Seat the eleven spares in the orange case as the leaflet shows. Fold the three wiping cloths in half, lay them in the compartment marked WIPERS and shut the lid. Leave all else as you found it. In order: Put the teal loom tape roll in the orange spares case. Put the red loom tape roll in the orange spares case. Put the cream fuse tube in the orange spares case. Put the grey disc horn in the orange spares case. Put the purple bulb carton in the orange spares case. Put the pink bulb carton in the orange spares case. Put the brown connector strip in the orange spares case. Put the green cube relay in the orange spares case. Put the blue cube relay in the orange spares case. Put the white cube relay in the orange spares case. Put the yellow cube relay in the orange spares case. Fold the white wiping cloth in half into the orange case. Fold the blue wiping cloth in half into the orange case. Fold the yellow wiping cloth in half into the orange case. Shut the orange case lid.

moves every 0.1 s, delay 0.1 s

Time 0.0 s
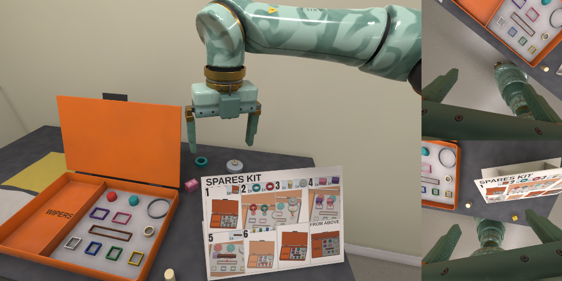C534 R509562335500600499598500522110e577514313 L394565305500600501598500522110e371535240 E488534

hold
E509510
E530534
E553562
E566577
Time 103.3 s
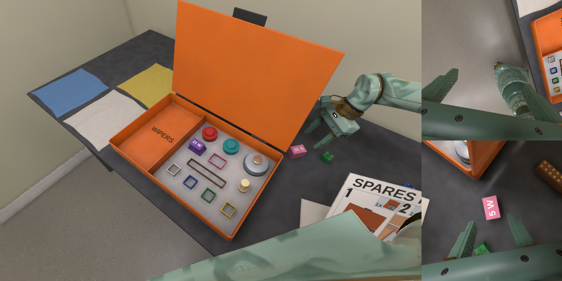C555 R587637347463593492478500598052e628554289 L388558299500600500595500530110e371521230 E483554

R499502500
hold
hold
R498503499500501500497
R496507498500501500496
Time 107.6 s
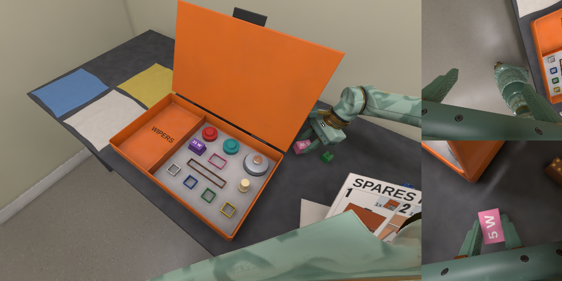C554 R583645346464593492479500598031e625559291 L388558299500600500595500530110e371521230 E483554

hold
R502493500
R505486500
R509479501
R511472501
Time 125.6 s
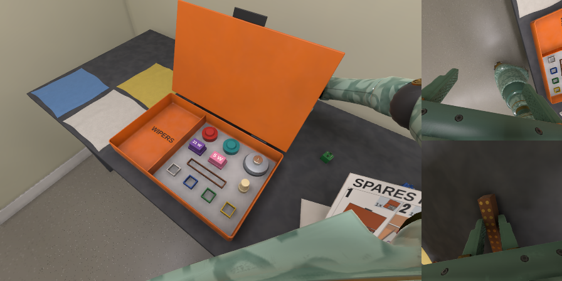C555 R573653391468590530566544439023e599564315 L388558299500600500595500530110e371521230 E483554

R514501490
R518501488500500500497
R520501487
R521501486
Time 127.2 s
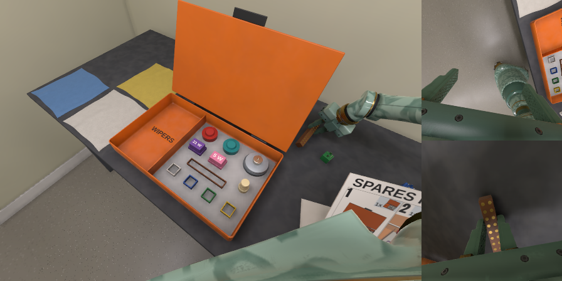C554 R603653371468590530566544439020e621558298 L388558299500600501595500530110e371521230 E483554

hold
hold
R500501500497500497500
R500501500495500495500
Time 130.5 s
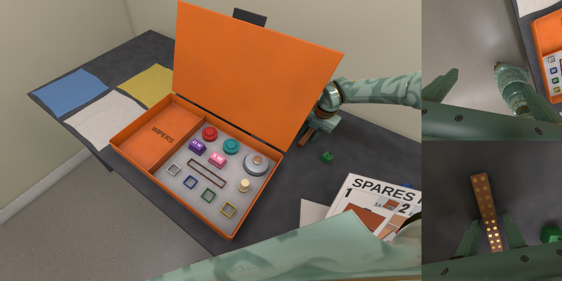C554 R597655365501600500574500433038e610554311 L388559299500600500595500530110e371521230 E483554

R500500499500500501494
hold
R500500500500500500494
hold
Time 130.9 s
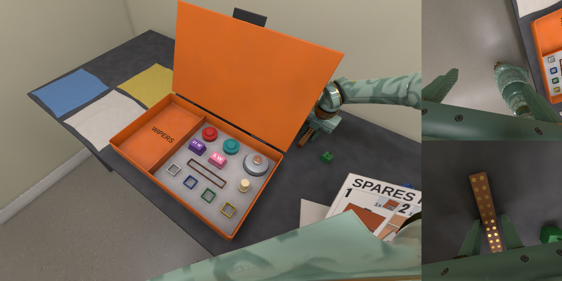C555 R597655365500600500574500433032e610554311 L388559299500600500595500530110e371521230 E483554

R500500500500500500494
hold
R500499499500500500494
hold
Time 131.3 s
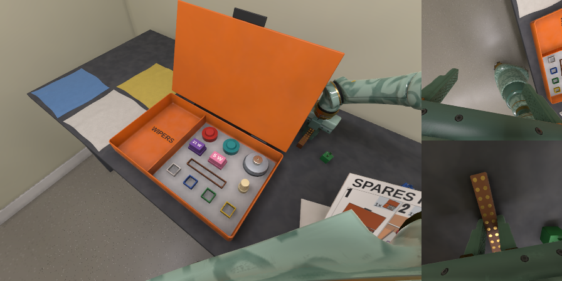C555 R597655365500600500574500433020e610554311 L388559299500600500595500530110e371521230 E483554

hold
hold
R502494500
R504487500
R506480499
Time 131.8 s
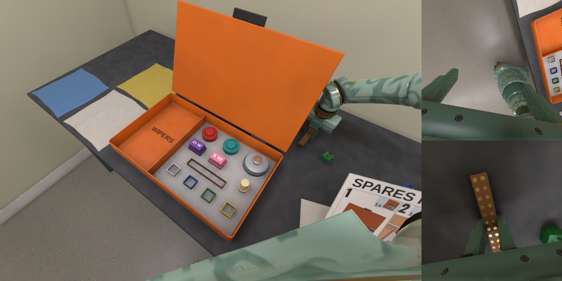C555 R597654365500600500574500433019e610553310 L388559299500600500595500530110e371521230 E483554

R509474498
R513469494499501500500
R517466491499502500500
R521466488500503500500
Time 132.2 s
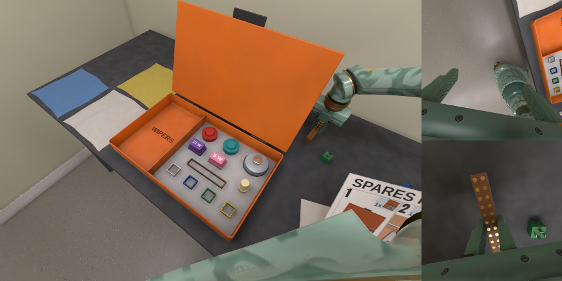C555 R601643364500600500574500433019e616547306 L388559299500600500595500530110e371521230 E483554

R522467485500503500500
R520466483499503500500
R518466483499504500500
R514465482499507500500
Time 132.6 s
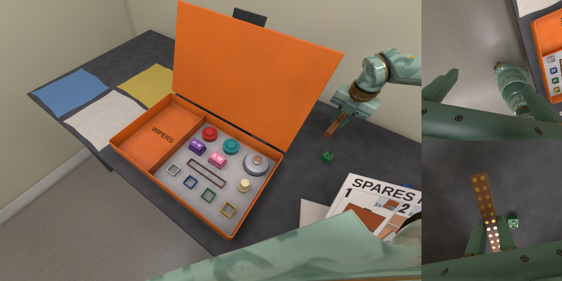C554 R610628358500600500571500429019e626541295 L388559299500600500595500530110e371521230 E483554

R510464481499509500500
R506463480500510500500
R502464479500511500500
R496466477499512500500
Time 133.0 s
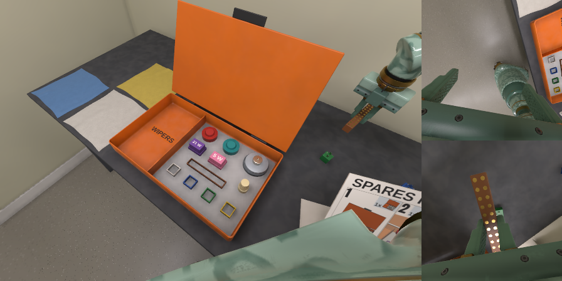C555 R615612350500600501561500421019e633540282 L388559299500600500595500530110e371521230 E483554

R490468476499513500500
R482472475499514500500e504506483
R476476475499515500500e503507487
R472481475499515500500
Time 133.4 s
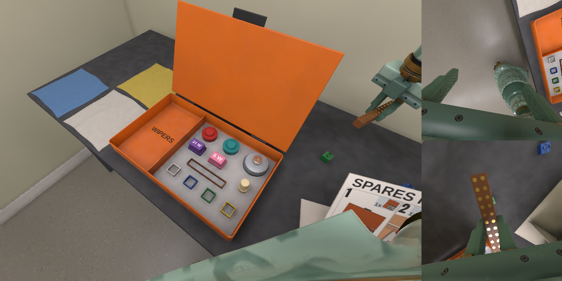C554 R611598340500600500545500411019e637542272 L388558299500600500595500530110e371521230 E483554

R469485476499514500500
R467487476499514501500
R466487476500514501500
R465490478500515500500
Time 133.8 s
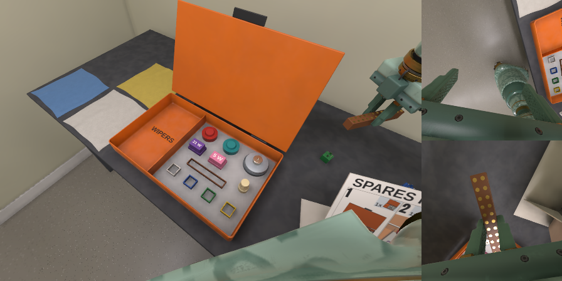C554 R598591329501600500524500403019e638543269 L388558299500600500595500530110e371521230 E483554

R463493481499515501500
R460499485499514501500
R458504490499512501500
R458509495499511501500
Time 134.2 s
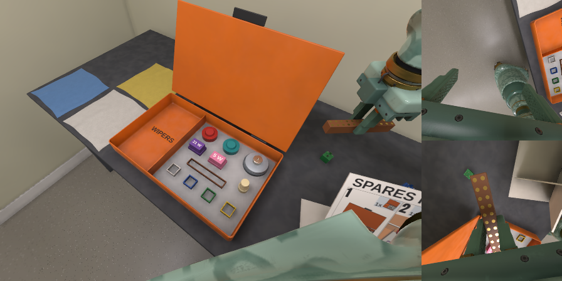C554 R582588320501600500502500400019e636541273 L388558299500600500595500530110e371521230 E483554

R459514499500510501500
R460516501500509500500e481485539
R460517502500509501500e477485541
R460517502500510501500e473489540
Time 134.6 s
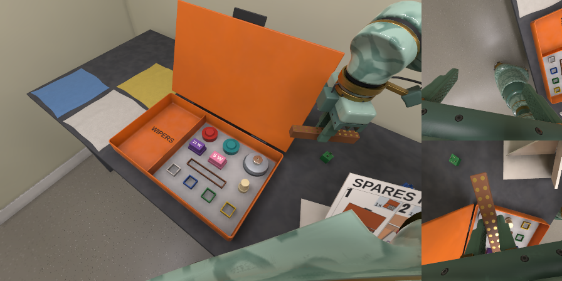C555 R565594319501600500486500401019e630536289 L388559299500600500595500530110e371521230 E483554

R460517502500510501500e469494539
R460517503500509501500
R460517503500509501500
R460517502500509501500
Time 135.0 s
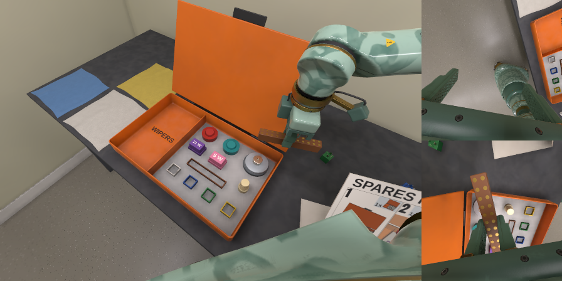C555 R548601320501600500472500404019e617532306 L388558299500600500595500530110e371521230 E483554

R460518502500509501500
R460520503500509501500
R461521503500509501500
R462522503500508501500
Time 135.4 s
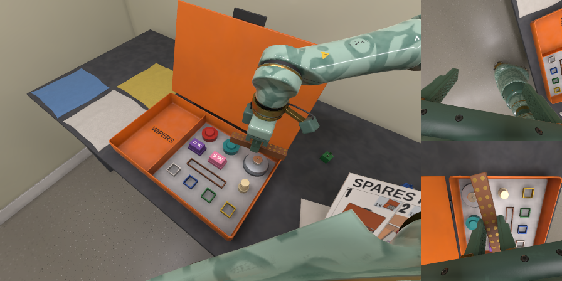C555 R531609322501600500459500409019e600535319 L388558299500600500595500530110e371521230 E483554

R463523504500507501500
R465525504500507500500
R465526504500506500500
R466527505500506501500
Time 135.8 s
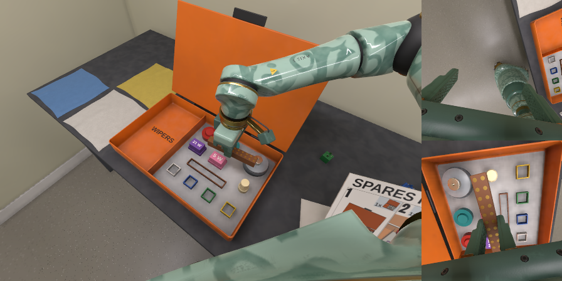C555 R515619324501600500449500414019e584543326 L388558299500600500595500530110e371521230 E483554

R468529505501506501500
R473533503501505501500
R480536501500503501500
R488534500
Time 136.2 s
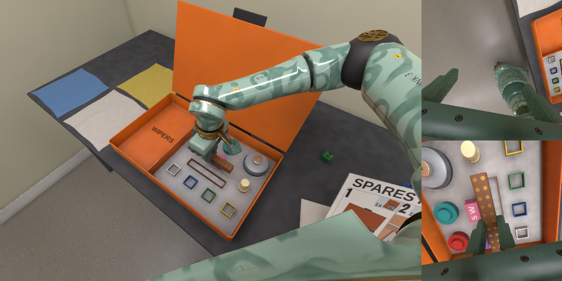C555 R502632326501600500441501419019e570552328 L388558299500600500595500530110e371521230 E483554

R495529499
R499523499
R500516499
R500508499
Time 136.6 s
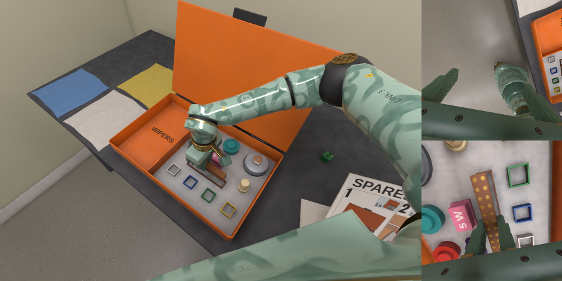C555 R499645326500600500441500420019e565560326 L388558299500600500595500530110e371521230 E483554

hold
hold
R500500499
R500501499
R500501499
